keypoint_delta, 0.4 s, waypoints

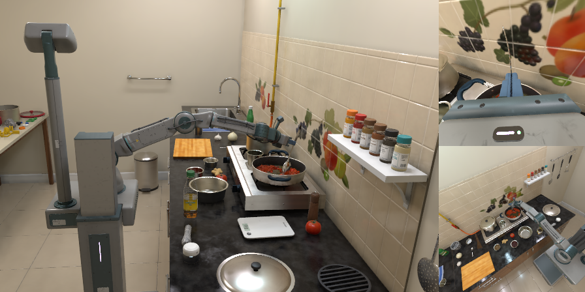R 379 558 1781, 78 38 50, 54 1 -84, 2. Base. Camera 861, 1 31 95, 100 -3 0

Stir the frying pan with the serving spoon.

R421497550501499498496499505 B500500500
